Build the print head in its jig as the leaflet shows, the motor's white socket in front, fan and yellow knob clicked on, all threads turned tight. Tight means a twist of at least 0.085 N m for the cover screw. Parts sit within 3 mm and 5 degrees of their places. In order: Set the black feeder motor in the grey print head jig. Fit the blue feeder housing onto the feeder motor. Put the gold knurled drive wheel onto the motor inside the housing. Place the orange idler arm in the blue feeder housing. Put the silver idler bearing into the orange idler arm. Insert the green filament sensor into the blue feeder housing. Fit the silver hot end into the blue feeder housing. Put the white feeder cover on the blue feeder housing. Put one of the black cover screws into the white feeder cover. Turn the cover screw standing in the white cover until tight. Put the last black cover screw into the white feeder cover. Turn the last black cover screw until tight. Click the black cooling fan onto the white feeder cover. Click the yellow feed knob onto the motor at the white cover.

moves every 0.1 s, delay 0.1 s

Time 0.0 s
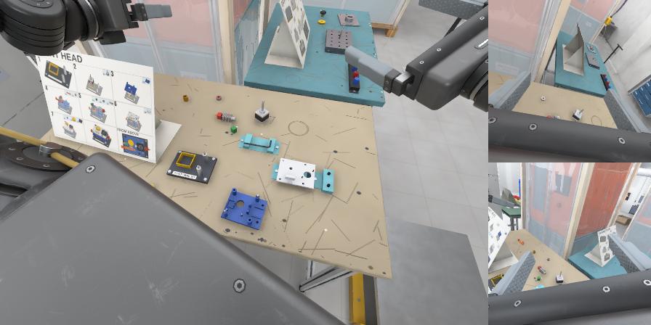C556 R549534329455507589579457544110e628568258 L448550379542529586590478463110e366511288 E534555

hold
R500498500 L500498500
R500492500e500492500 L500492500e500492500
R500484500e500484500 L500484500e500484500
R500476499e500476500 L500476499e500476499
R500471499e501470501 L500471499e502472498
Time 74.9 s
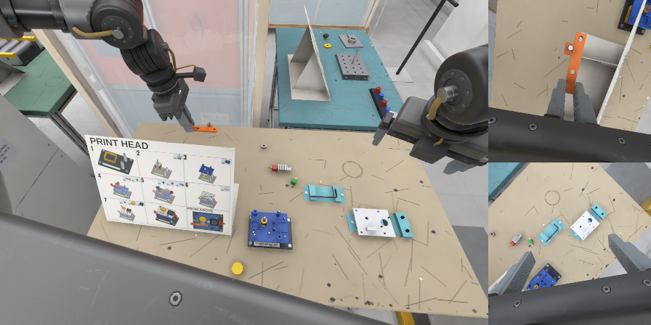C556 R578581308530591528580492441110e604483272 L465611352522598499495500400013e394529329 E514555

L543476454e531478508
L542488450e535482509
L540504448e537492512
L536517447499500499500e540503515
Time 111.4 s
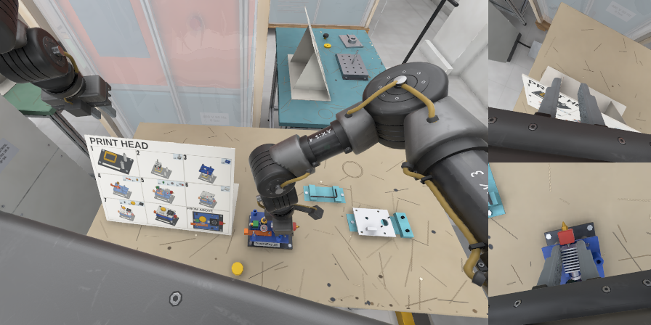C556 R532661301524597499495500400023e562557312 L412598351494592538599500516027e364523299 E514555

hold
R500501500500499500510
R500501500500499500506
hold
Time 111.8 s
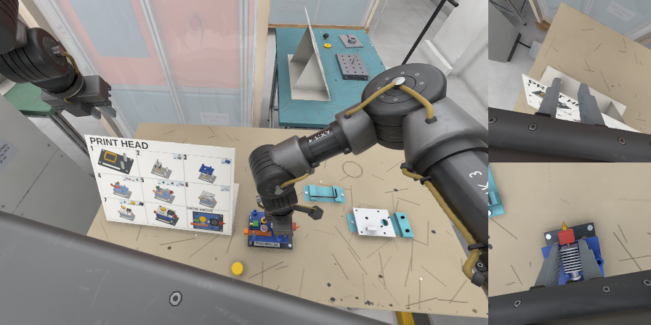C556 R532662301524597499495500400033e562557312 L412598351494592538599500516027e364523299 E514555

hold
hold
hold
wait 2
R501494500
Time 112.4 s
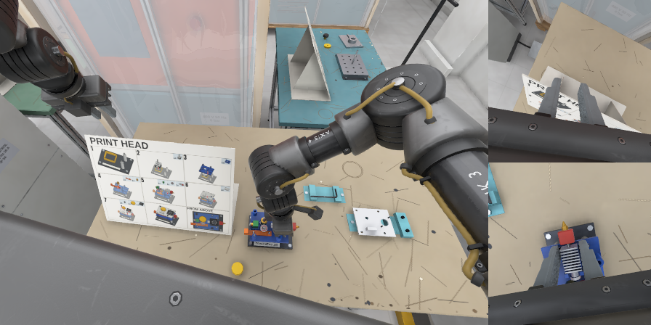C556 R532662301524597499496500400029e561557312 L412598351494592538599500516027e364523299 E514555

R501486500
R500471500
R500457500e504462501
R500444500e501443498
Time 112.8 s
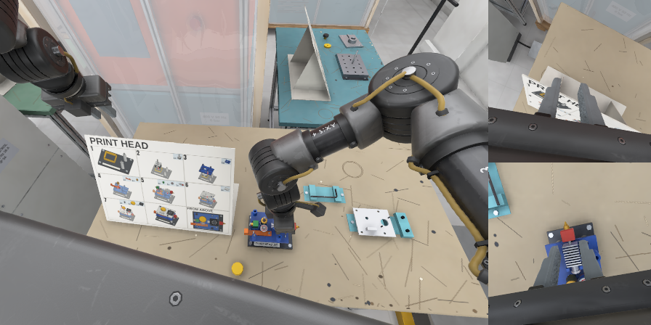C556 R532652301524597499496500400029e563550312 L412598351494592538599500516027e363523299 E514555

R500436500e501432494
R500433499e503432489
R500431500e505431484
R501433499e506433479
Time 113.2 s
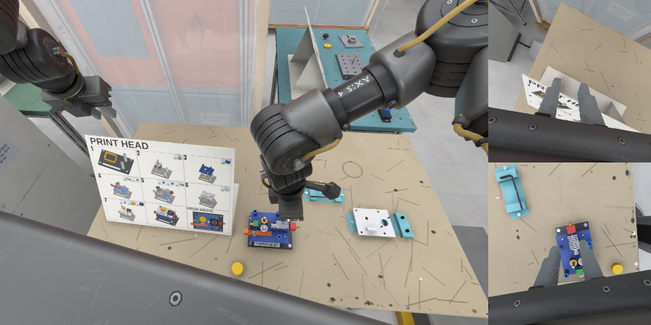C556 R532627301524597500496501400029e564524308 L412598351494592538599500516027e364523299 E514555

R501435500e507438476
R501448499e508454479
R500462499
R500480500
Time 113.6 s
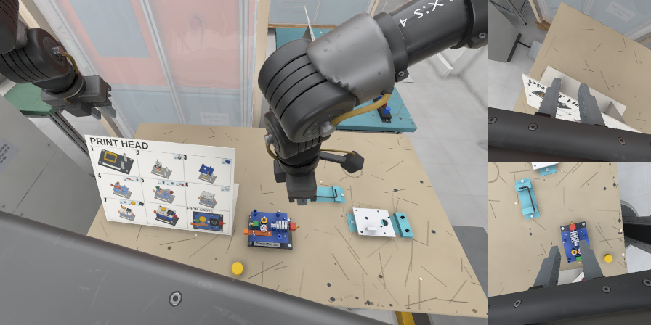C556 R532606301524597500496501400029e567504301 L412598351494592538599500516027e364523299 E514555

hold
hold
R500500500
hold
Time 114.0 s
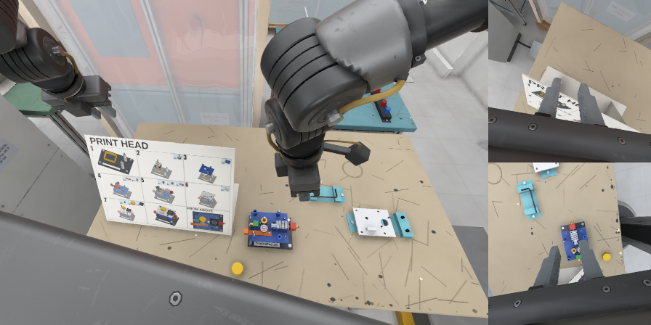C556 R532604301524597499496500400029e567503299 L412598351494592538599500516027e364523299 E514555

B501500502
B502500510
B504500523
R499500501 L499500500 B506500537
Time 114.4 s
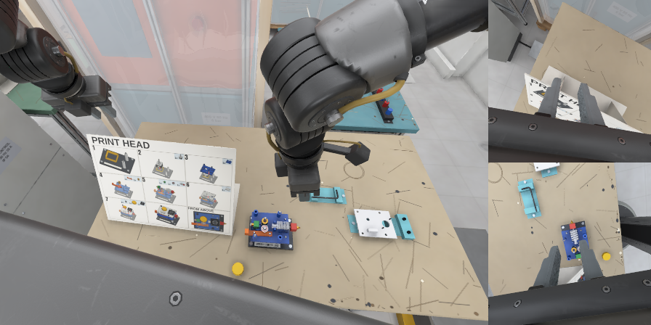C556 R532604301524597499496500400029e566503300 L412598351494592538599500516027e363523299 E514555

B508500548
L497501500 B510501558
B512501567
R499500500 L499500499 B513501573
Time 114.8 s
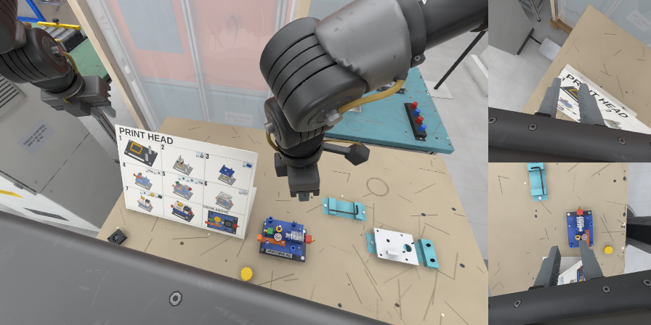C556 R532604301524597499496500400029e569503297 L411598351494592538599500516027e365523301 E514555

B514501578
B515501582
L499500499 B515501584
B514501582
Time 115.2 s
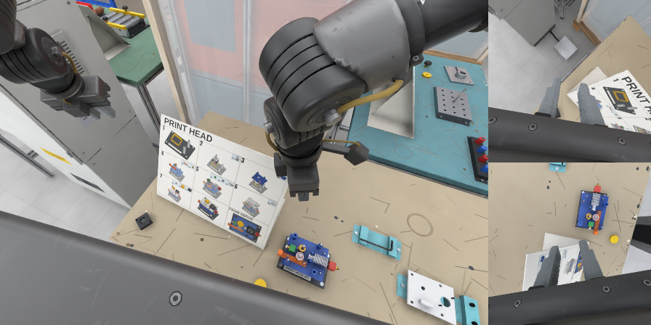C556 R532604301524597499496500400029e567503300 L411598351494592538599500516027e363523298 E514555

B514501578
B513501574
B512501567
L502499500 B510501558
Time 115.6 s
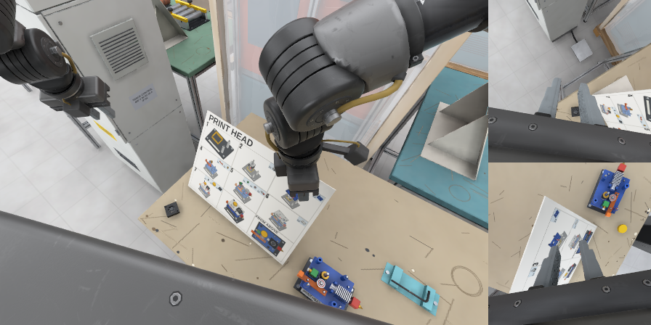C556 R532604301524597499496500400029e569503297 L411598351494592538599500516027e365523301 E514555

B509501547
L502499500 B506500537
R501500499 B504500524
L502499500 B502500512
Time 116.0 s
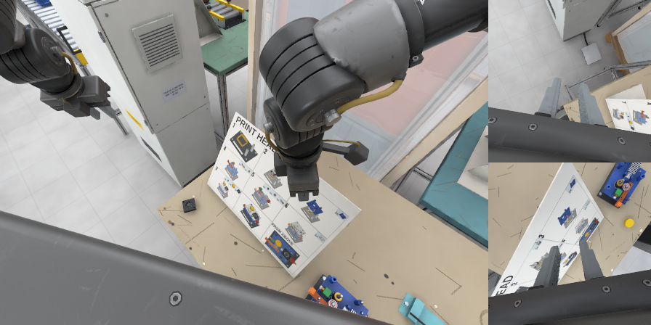C556 R532604301524597499496500400029e568503299 L412598351494592538599500516027e364523299 E514555

R502500498 L503499500 B497500503
B486500499
B474500500
B463500501
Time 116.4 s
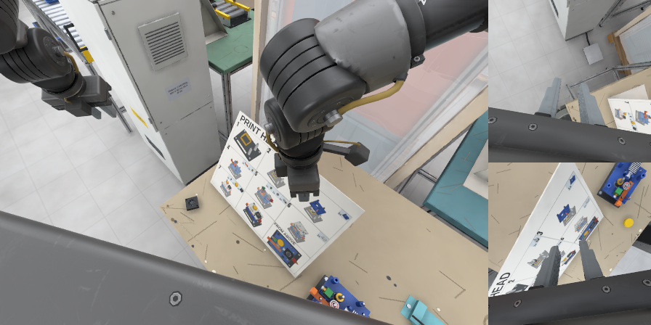C556 R532605300524597498496499400029e566503298 L412598350494592538599500516027e363522297 E514555

R498497494 B453500501
B444500501
B437500501
B433500501
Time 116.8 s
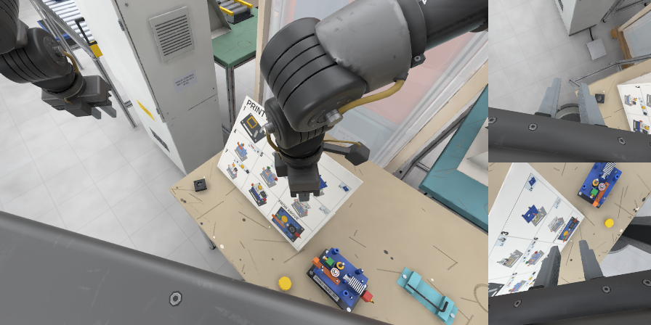C556 R532604301524597499496500400029e567503300 L412598351494592538599500516027e364523299 E514555

B431500501
B429500501
B430500501
B435500501
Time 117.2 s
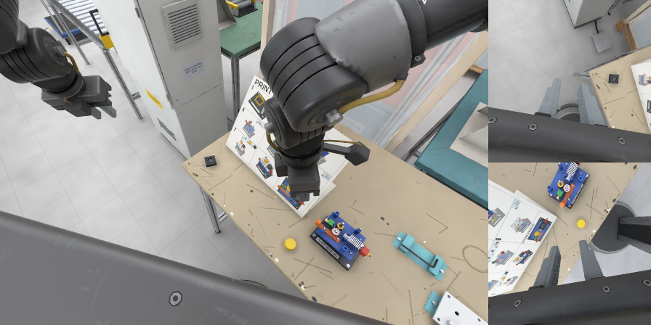C556 R532604301524597499496500400029e568503303 L412598351494592538599500516027e364523302 E514555

B441500502
B449500501
B459500501
B470500500
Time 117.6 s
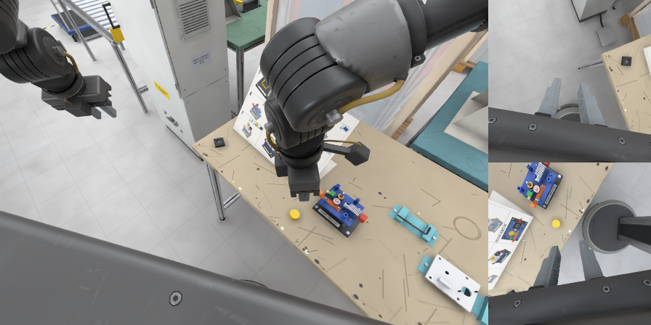C556 R532604301524597499496501400029e567503301 L412598351494592539599500516027e364523300 E514555

B482500500
B492500498
B499500488
B501500471
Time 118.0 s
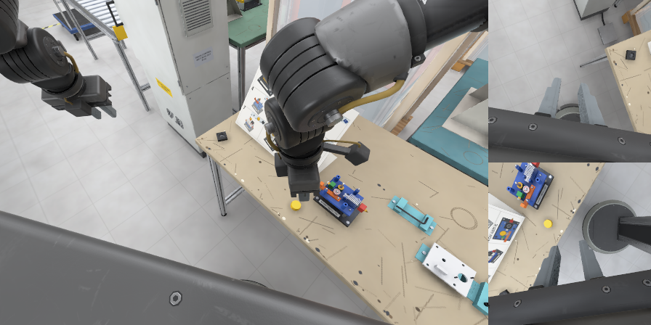C556 R532604301524597499496500400029e567503301 L412598351494592539599500516027e364523300 E514555

R502501501 L502500502 B501500453
R504500499500501500500 B500500440
L504498499 B500500432
B500500430
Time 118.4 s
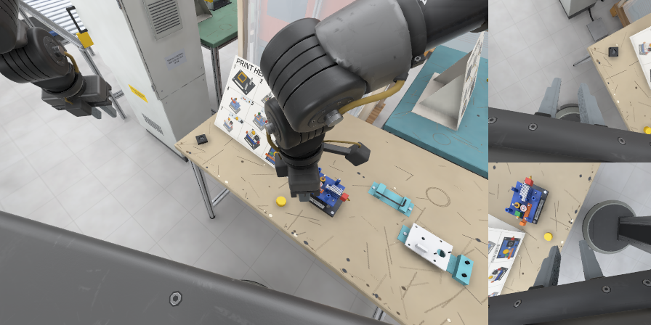C556 R532604300525597499495500400029e565503301 L412598351494592538599500516027e362523295 E514555

B500500434
B500500443
B500500457
B500500474
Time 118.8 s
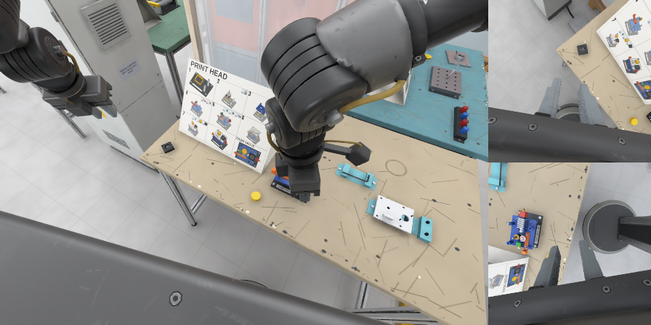C556 R532604300524597499495500400029e565503300 L412598351494592538599500516027e362522297 E514555

R498500499 L498500498
hold
hold
hold
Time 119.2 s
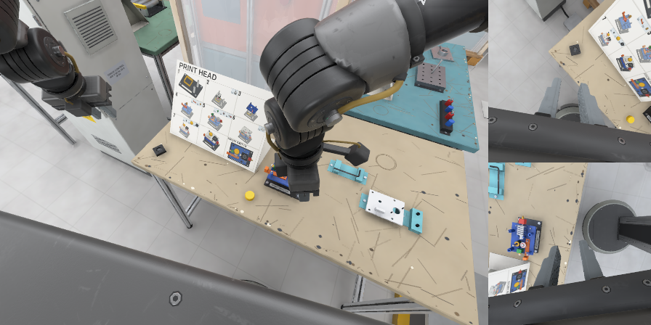C556 R532604301524597499495500400029e567503300 L412598351494592538599500516027e364523299 E514555

hold
L501499500
hold
hold
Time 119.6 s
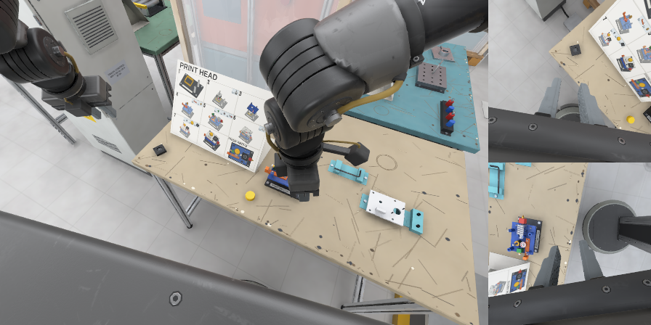C556 R532604301524597499495500400029e567503300 L412598351494592538599500516027e363523299 E514555

hold
hold
hold
R509506502499492502540
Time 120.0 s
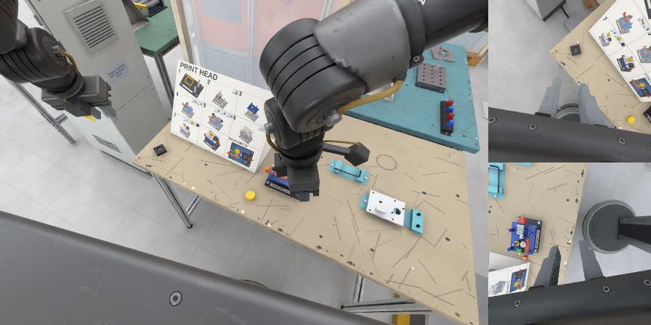C556 R532604301525597499495500400029e567503300 L412598351494592538599500516027e364523299 E514555

R519512504498484504540
R531520506496474506540
R538525508496468508540
R543528510497464508540
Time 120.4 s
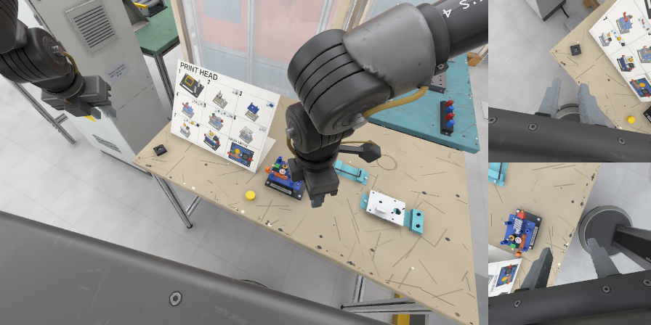C556 R542611303518598501525497403068e581508301 L412598351494592538599500516027e364523299 E514555

R543528510498463508540
R542528510499462507528e560524490
R541528509500462507500e560525485
R541527509501462507500
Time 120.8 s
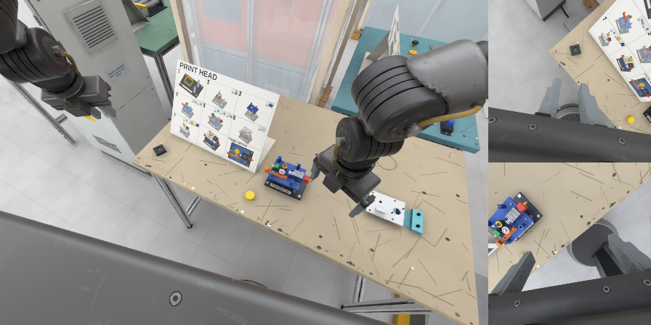C556 R556621306507600504563499422110e598516299 L412598351494592538599500516027e363523299 E514555

R542527509502462506500
R543527510503462506500
R542528510505462506500
R542527510506462506500e554536461
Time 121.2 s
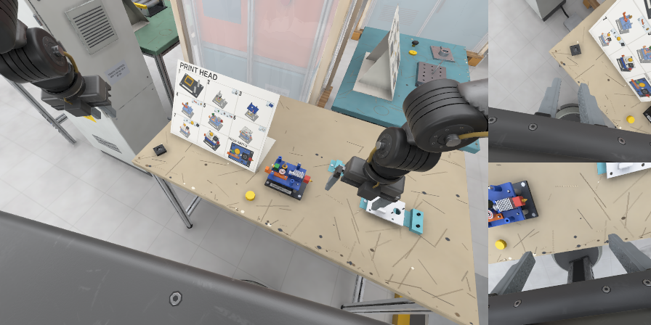C556 R572631310496600507592507462110e620527291 L412598351494592538599500516027e363523299 E514555

R541527509507463505500e546535461
R542527510508463504500e540532461
R541527510509463504500e534534461
R542526510510463504500e530530462
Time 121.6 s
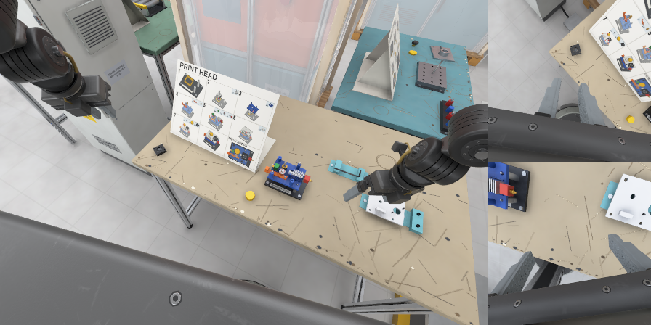C556 R589643315483598512597515517110e642543273 L412598351494592538599500516027e363523299 E514555

R542527510511463504500e523525468
R542526511513463503500
R542528510514463503500e512523478
R541526510515464502500
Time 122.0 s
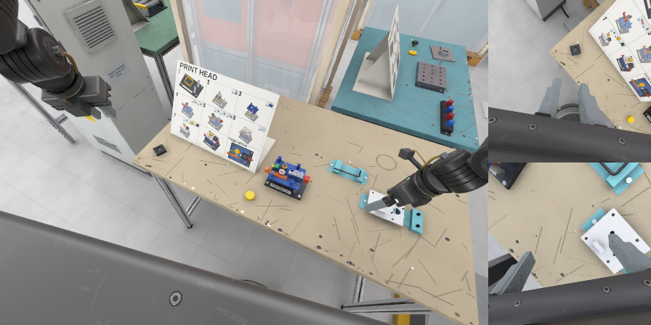C556 R606653319471595515576513563110e649552263 L412598351494592538599500516027e363523299 E514555

R539525509515467502500
R532520508513473501500e502517495
R524515506510480501500e501516496
R513508503505489500500
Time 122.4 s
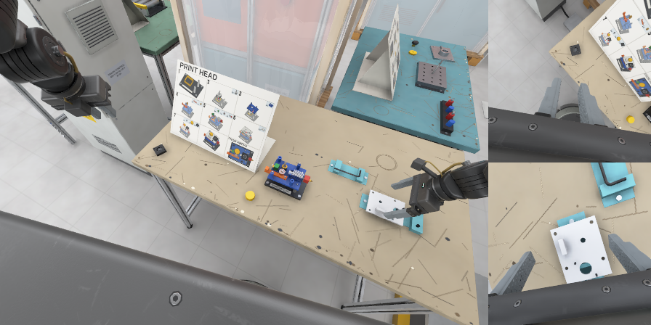C556 R618661322463591519548502588110e650558260 L412598351494592538599500516027e363523299 E514555

R505503501502495500500
hold
hold
hold
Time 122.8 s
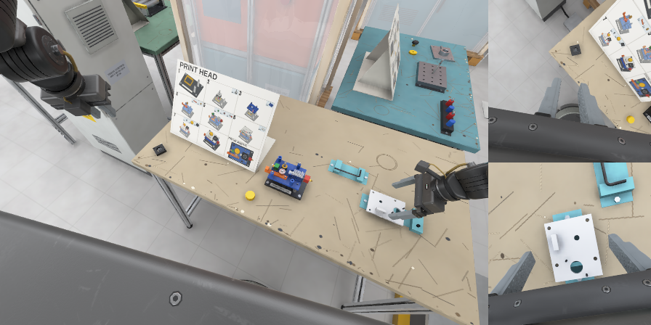C556 R620662322462591518544500590110e650559260 L412597351494592538599500516027e364523299 E514555

R500509500500501500500
R500518501
R500525501
R499524502
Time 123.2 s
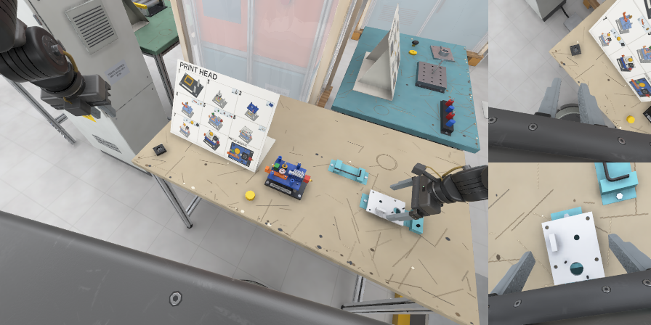C556 R620667323462591519544500590110e648563261 L412597351494592538599500516027e363523299 E514555

R500522500
R500517500
R500509499
R500504500
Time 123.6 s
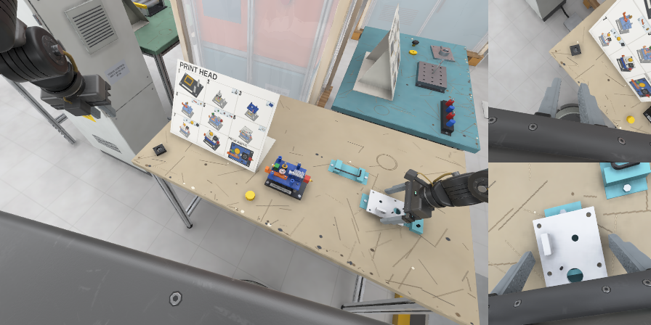C556 R620674323462591519544500590110e647567263 L412597351494592538599500516027e363523299 E514555

R500500500
R500500500500500500460
R500500500500500500460
R500500500500500500460
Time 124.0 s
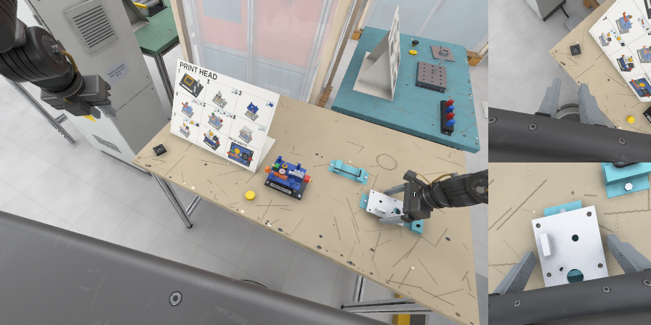C556 R620675323462591519544500590091e647567263 L412597351494592538599500516027e363523299 E514555

R500500500500500500460
R500500500500500500490
R500500500500500500490
R500500500500500500490
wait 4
R500495500
R499488500
R491477503
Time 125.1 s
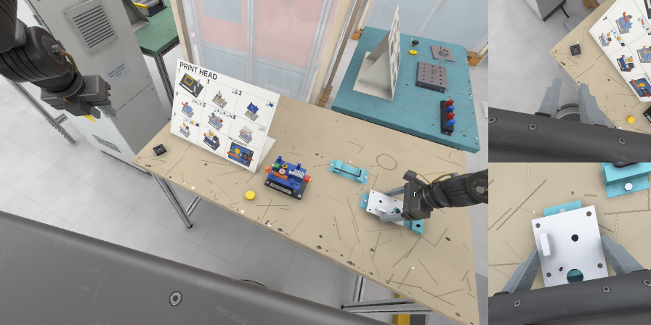C556 R620674323462591519544500590089e647567263 L412597351494592538599500516027e363523299 E514555

R480470506
R461471513500500500500
R446478518
R435485522
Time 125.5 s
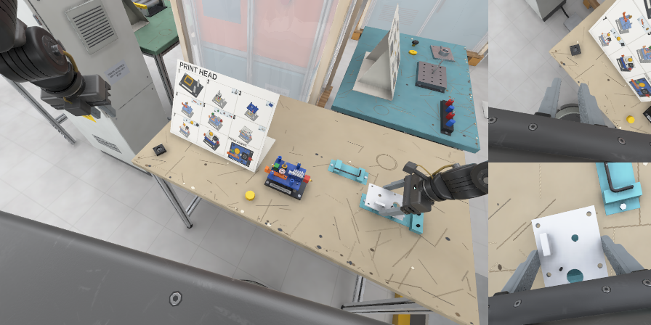C556 R613665325462591519545500590089e647562263 L412597351494592538599500516027e363523299 E514555

R434486522
R434486522
R436485521e472496536
R435485521
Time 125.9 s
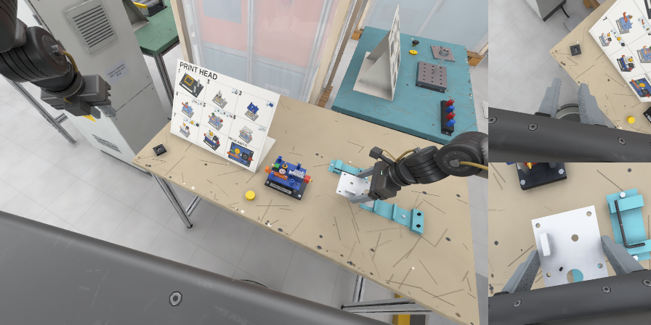C556 R585658334462591519545500590089e637561278 L412597351494592538599500516027e363522299 E514555

R435485521
R434486521
R435486522
R437486521
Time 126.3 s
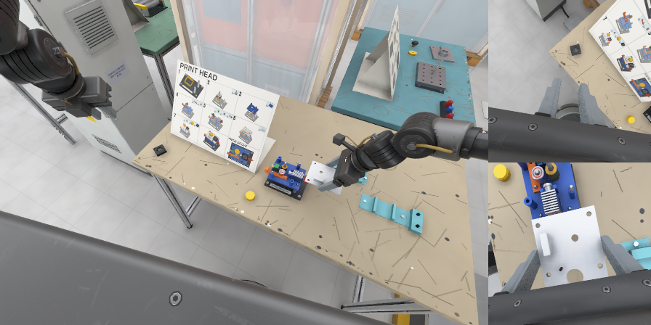C556 R563654341462591519544500590089e627561289 L412598351494592538599500516027e363523299 E514555

R440488520
R456497514
R472506509
R489509503
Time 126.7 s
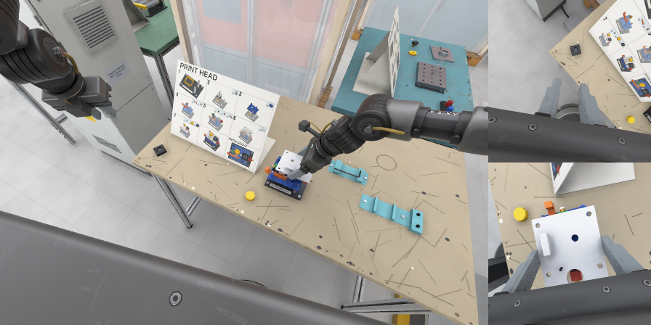C556 R541650348462591519544500590089e611561300 L412598351494592538599500516027e364523299 E514555

hold
hold
hold
hold
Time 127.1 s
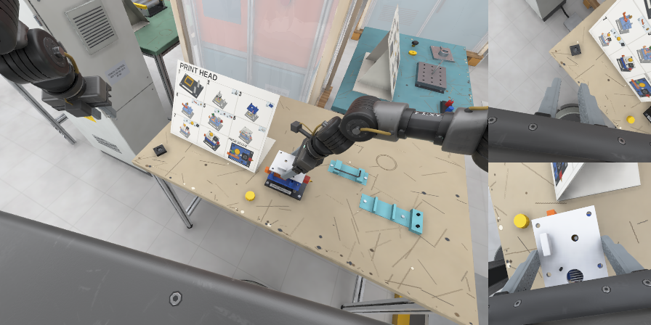C556 R538653349462591519544500590089e607563301 L412598351494592538599500516027e363523299 E514555

R500501500
R500502500
R501504500
R501506500
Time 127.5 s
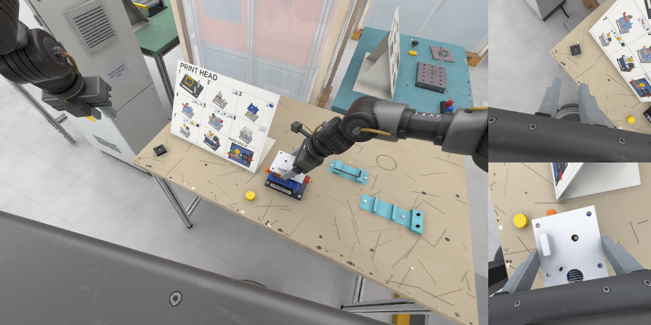C556 R538653349462591519544500590089e608563301 L412598351494592538599500516027e364523299 E514555

R500511500
R500514499
R500512499
R500508500
